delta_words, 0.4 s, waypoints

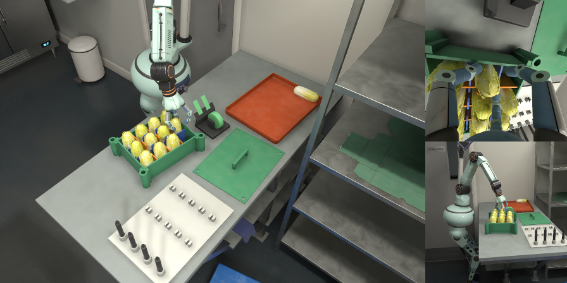R -138 1034 1052, 21 97 -13, 40 -21 -89, 55, tips 0 -36 146, 24 14 144, -37 22 146. Base. Camera 1152, 0 74 67, 100 -1 0

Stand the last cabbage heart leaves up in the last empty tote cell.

R near 1 open 10t500496501i511507503m502498500 B500500500
